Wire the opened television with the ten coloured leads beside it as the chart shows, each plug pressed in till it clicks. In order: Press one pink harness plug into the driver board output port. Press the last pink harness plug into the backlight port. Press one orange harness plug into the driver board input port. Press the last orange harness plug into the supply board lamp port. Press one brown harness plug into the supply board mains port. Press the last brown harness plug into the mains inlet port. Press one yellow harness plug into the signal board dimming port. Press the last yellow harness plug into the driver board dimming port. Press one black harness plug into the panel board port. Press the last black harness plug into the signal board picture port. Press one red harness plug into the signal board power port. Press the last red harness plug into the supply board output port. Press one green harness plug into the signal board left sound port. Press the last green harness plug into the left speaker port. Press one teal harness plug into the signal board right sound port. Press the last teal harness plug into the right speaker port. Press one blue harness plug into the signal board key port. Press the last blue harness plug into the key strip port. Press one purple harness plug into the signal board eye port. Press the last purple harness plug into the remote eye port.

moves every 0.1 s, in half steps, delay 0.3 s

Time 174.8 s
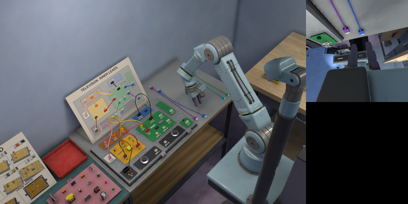C545 R539818557530590468573500568019e551709530

R584518577479500480500
R582518573479502480500
R571516564483502482500
R557514553485500486500
R539510536490500489500
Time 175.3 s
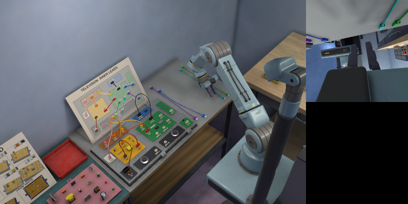C545 R562823578545574450574501568019e556728548

R522506521494500494500
R511502509
hold
hold
hold
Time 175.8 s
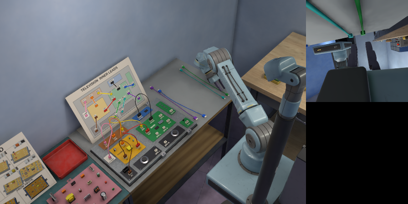C545 R575826591552562441575500567019e559744557

R505504496498500499500
R512510491
R520520486
R522524483501502498500
R516524486
R507522493
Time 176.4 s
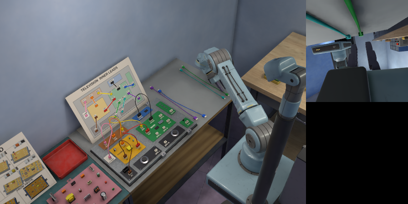C545 R577827590553561441575500567019e560745557

R504516498
R503510499
R500504500
R500504500498500499481
hold
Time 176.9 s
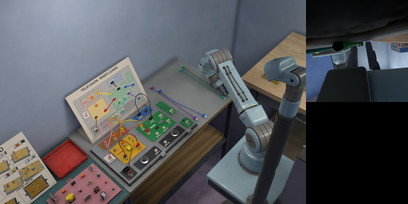C545 R580833587552561441575500566019e561746558

hold
hold
hold
hold
hold
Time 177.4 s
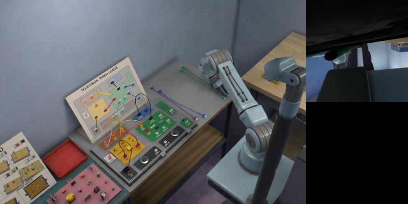C545 R580833587553560440575500566011e561747558

hold
R499488502
R497466505501500503500
R491430511506498506500
R485402517511498509500
R475386525517498515500
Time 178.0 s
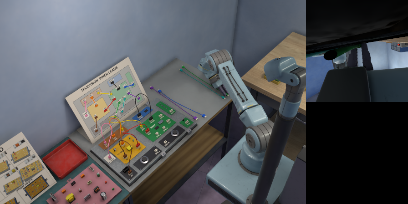C545 R580832588553560440575500566010e561747558

R472378530521498520500
R473380533522498521500
R472386534524498522500
R470402533524498522500
R470420533522498521500
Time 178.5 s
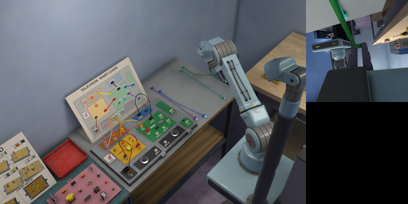C545 R576807593546573449574500567010e563727550

R475440529522498521500
R479454527523498523500
R485460517523498523500
R492464509523498523500
R496470502523498523500
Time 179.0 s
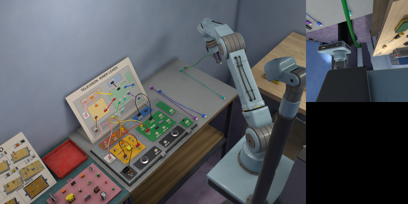C545 R568782602531590468572500569010e568712542

R500472500524498522500
R499474497521500520500
R494472494517506518500
R482466487513518513500
R470460477509528508500
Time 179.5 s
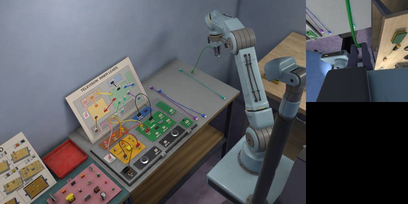C545 R566773604511599490571500571010e576700532

R458456470505534503500
R447456463500538500500
R436466459497542501500
R427478455497542501500
R419490453500542500500
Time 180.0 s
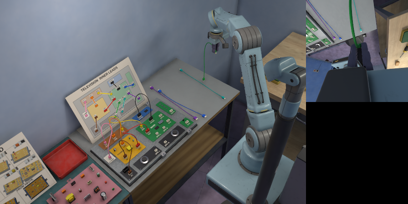C545 R560763600500600501583500556010e577692522

R412496449500542500500
R407500445498542499500
R398500445497542501500
R397500446499542502500
R402500450500542500500
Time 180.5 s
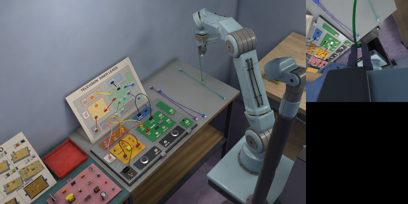C545 R539758587500600500598500519010e569689513

R410500459500540500500
R415502467500542500500
R426512476499542502500
R435528484499538502500
R447548487500528500500
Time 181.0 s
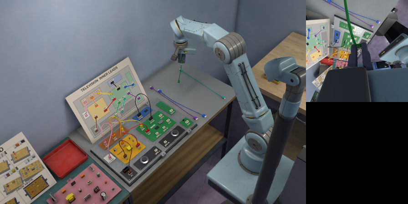C545 R513758573500600500598500480010e557690506

R460564485500510500500
R472574473500482500500
R478576459500456500500
R480574436500438500500
R481570420502430501500
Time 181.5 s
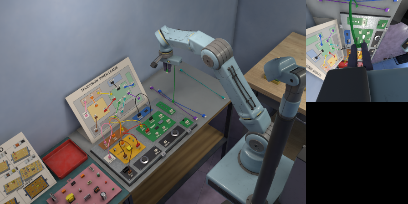C545 R496767568500600500589500453010e545696506

R479566412504430500500
R478566409511428502500
R478566409522428506500
R481564409530432512500
R481560416535442516500
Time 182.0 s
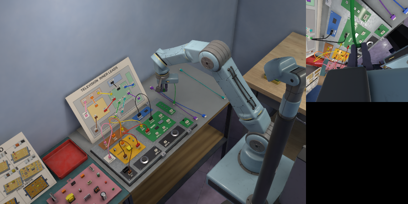C545 R491787551500600501600500507010e543696503

R482554426534454521500
R486546438529466522500
R488538451521478520500
R490532463517488518500
R490530470517492518500
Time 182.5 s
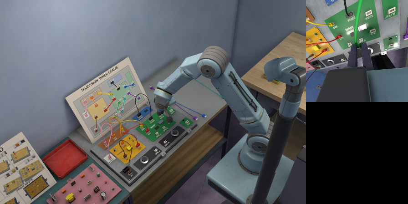C545 R485805528482596523579500561010e539693489

R488532474517494518500
R485538482518498516500
R486536492515500514500
R488524500510500511500
R495514504
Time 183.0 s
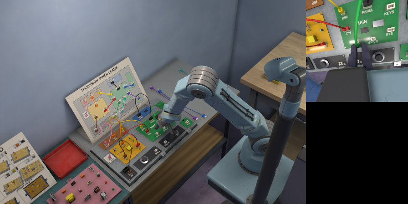C545 R482814517462586536570501572010e527699467

R499506502
hold
hold
hold
hold
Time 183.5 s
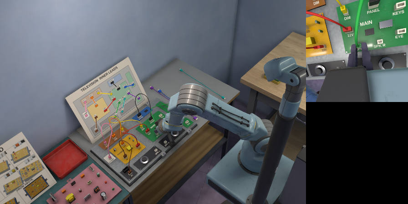C545 R480820517456579542570500572010e519708458

R500504500501500498500
R500506500502500497500
R500508500
R500508500
R500510500
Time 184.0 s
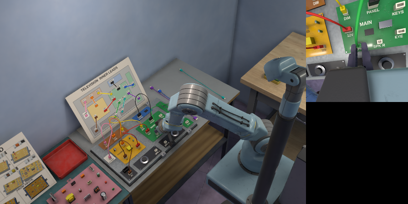C545 R480820517457580542570500572010e519708458

R500510500
R500510500
R500510500
hold
R500508500
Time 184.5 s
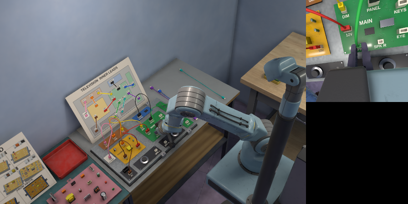C545 R480822517457580543570499572010e517710458

hold
hold
hold
hold
R500512500
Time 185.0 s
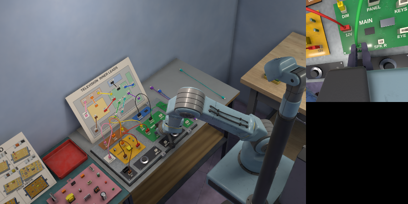C545 R480823517457579543570499572010e516711457

R500516500
R500516500
R500516500
hold
hold
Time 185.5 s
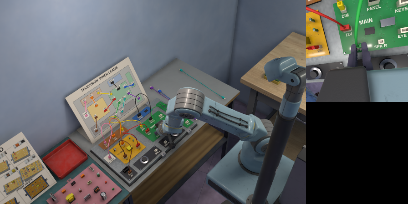C545 R480823517457579543570499572010e516712457

R500506500
R500504500
hold
hold
R500500500500500500500
